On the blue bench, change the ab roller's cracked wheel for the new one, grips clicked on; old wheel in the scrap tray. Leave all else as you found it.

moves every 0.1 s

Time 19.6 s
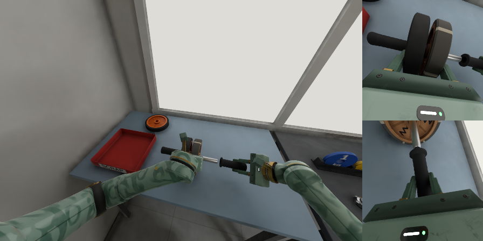C538 R557621323445564554519446582031e611596226 L507612328514574565598500479076e433601281 E510538

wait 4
R499499499
hold
hold
hold
R508502498497502501500 L500499500500500500522
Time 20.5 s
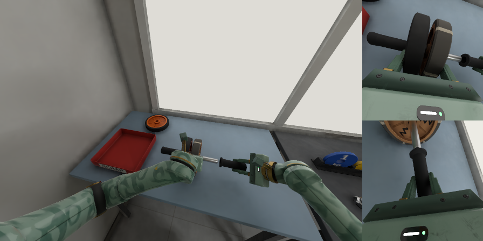C538 R557621323445564554519446582031e611596226 L507612328514574565598500479082e433601281 E510538

R519505496492503503500e507494498 L500498499
R535509493486505506500 L498492493
R546513491481508508500 L496485486
R549517490479510509500 L495479480
R545518491478510509500 L494475478500499500500
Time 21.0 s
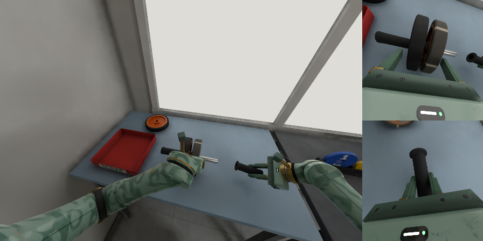C538 R578628319443571541535476590031e618589225 L506605322515574565598500478098e436603278 E510538

R531516493479510508500 L494476479499498496500
R516513495481509507500 L494479484498497492500
R505512498488506505500 L494486491497495485500
R501512499 L494493497496494479500
R499512499 L493497501495494477500
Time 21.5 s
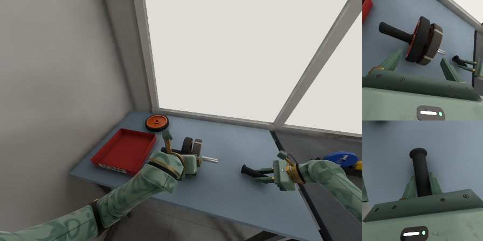C538 R584635318440574530546501589031e619586229 L503597316526573564597479485098e437607271 E510538

R499510500 L491498504494494476500
R499506500 L487499507494494475500
L483501510493495475467
R500501499 L479505514491495477500
R500501499500500500531 L476508518488495478500e456492478
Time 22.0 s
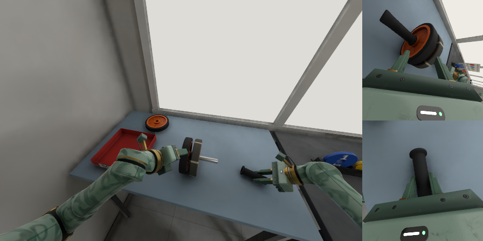C538 R584637318441574531546500589031e618588229 L494599321551563558576435503065e413605265 E510538

L473512520485495480500e461490480
L471514521483495482500e467489486
L473515521481494485500
L477514519479492487500
L482513516478491488500
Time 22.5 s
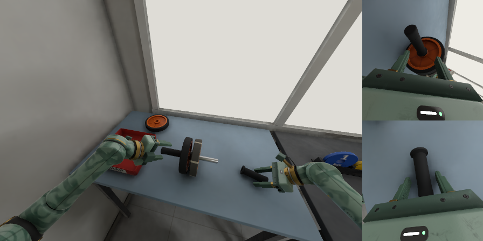C538 R584637318441574531546500589062e618588229 L480606332564563544551422537065e398599259 E510538

L485512513478491489500
L489510510478491490500
L492509508478490491500
L495508505479490491500
L497506503480490491500e503499504
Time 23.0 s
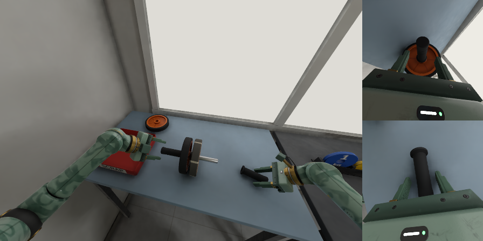C538 R584638318441574531546500589062e618588229 L475611336570565531527437573065e395596263 E510538

L498504502484492493500e503500503
L499502501490495496500
L500501501495498498500
R500499500
L500500499
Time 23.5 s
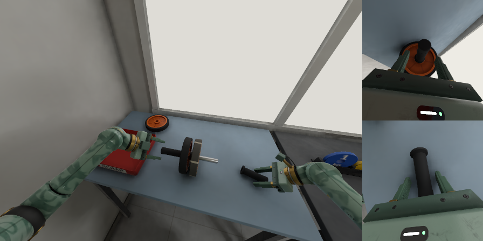C538 R584638318441574531546500589062e618588229 L475612337572564527518446582065e396596264 E510538

hold
R501499499 L502501500
R506492497 L511507502
R509484494500500499508 L521515505500499500500
R502476493502501497500 L525518507
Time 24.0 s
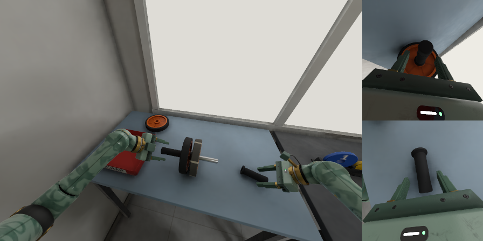C538 R586633316442575531546499589070e620586228 L481617338572564527518446582065e400598265 E510538

R488470495505502495500 L523518506
R468469500509503492500e503498489 L515513504
R450473505513502491500 L508508503501500500460
R440477509515498492500 L503504502501500501460
R438481510515495493500 L502501501500500500460
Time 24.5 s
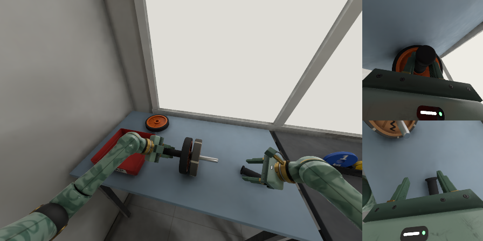C538 R565619318453574547545475586070e620586225 L487622341571564527518445582032e407602267 E510538

R437484511515491494500 L501500500500500500490
R436486512516488496500e468527522 L501500500500500500490
R436488512516485498500e465525523 L500500500500500500490
R439490511514484499500e467520522
R452493509511487499500
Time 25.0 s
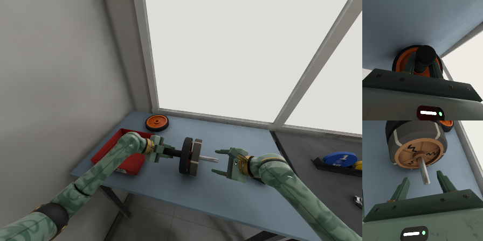C538 R534613323445564554525452584070e604599237 L487622341572564527518445582032e407602267 E510538

R468496506508490500500
R485498502
R496499500
hold
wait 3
R501501500
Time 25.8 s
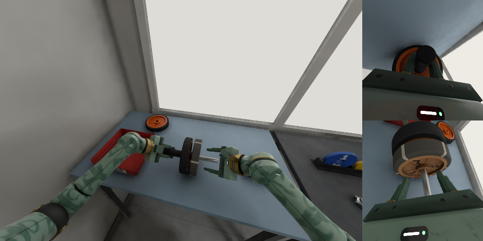C538 R526612325440560553518446582070e600600240 L487622341572564527518445582032e407602267 E510538

hold
R501500500
hold
hold
R494506507501500500500
R487513513
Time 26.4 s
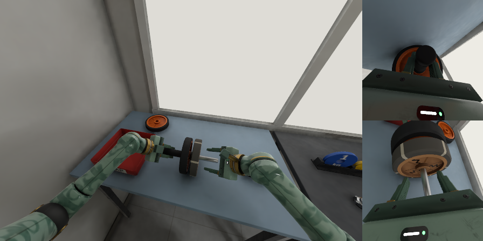C538 R525614326440560553518445582070e599601241 L487622341572564527518445582032e407602267 E510538

R484516515500501501500
R487514513
R490510509
R494506506501500500460
R497503503501500500460
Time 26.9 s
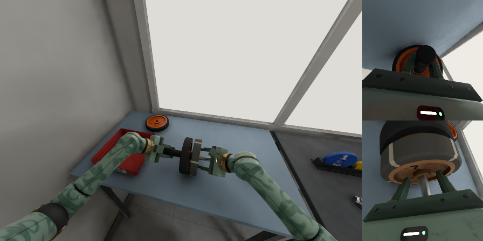C538 R519620332440559554519445582052e591603244 L487622341572564527518445582032e407602267 E510538

R499501501500500500460
R499500500500500500490
R499500500500500500490
R499500500500500500490
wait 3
R507499498500498499500
R517498496500496498500
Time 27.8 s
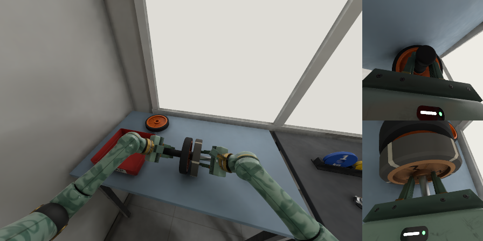C538 R519620332440559553518445582043e592603244 L487622341572564527518445582032e408602267 E510538

R532498493e524490491
R542498491e529489484
R547498489500499500500e532486479
R548498489e531484479
R544498490
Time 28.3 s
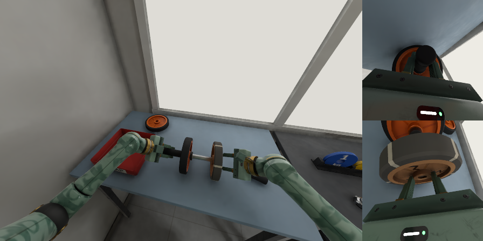C538 R543619327439561551514445582043e607596236 L487622341572564527518445582032e407602267 E510538

R539494492 L500500499500500500533
R528475495
R515453498 L499499499
R498440502500499500500 L494493497
R482437505 L487487495500500500505
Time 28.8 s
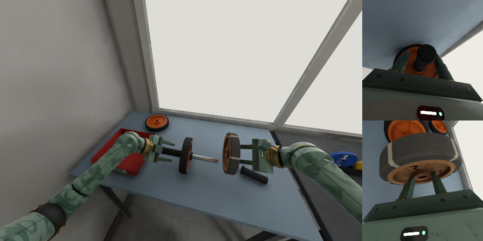C538 R552600326439561551514445582043e619585235 L486620340572564527518445582070e406601267 E510538

R469440507500499501500 L480481492e482492495
R460445507 L480474490500501499500e480489496
R454452507501500502500 L494460489499502497500e485487506
R451459508501500502500 L511447490499502495500
R459471506 L524443490499502496500
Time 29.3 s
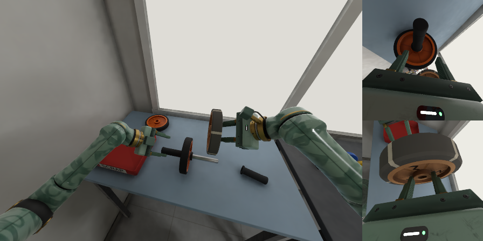C538 R529575330438560550514445582043e612578257 L483600335575561526517445582070e399595268 E510538

R472481504500500502500e481497523 L529444489499501497500
R486491501e489502510 L531445488
L532446489499500498500
L533449490
L531452490e525476535
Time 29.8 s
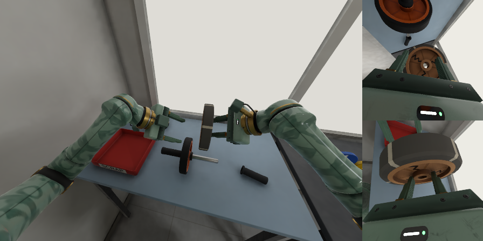C538 R524572331437559550515446583043e606577264 L500572330576560525516446582070e405585287 E510538

L523463492e522481526
L515475494
L507488497
hold
R500499500501500500500 L500500500
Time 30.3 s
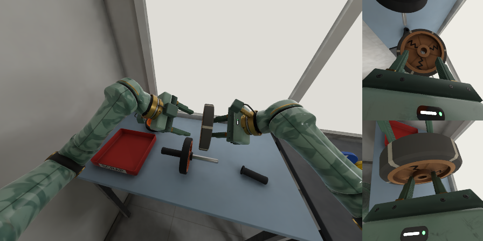C538 R524572331437559550515446583043e607577264 L506563328576560525516446582070e412578295 E510538

hold
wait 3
R499498499 L500499499
hold
hold
hold
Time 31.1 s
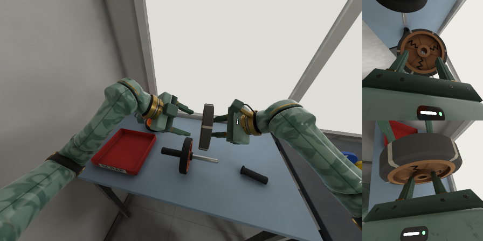C538 R524571331437559551515445582043e606577264 L506563328576560525516446582070e412578295 E510538

L510505503
L520511507501500501500
L524515508
L522514506
L515510504
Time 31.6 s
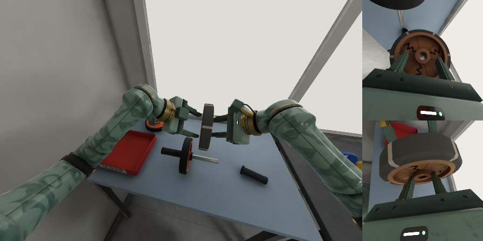C538 R524572331437559551515445582043e606577264 L515569331576560525517445582070e420581296 E510538

L508506502500500500460
L504503501500500500460
L502501500500500500460
L501500499500500500490
L500500499500500500490
L500500499500500500490
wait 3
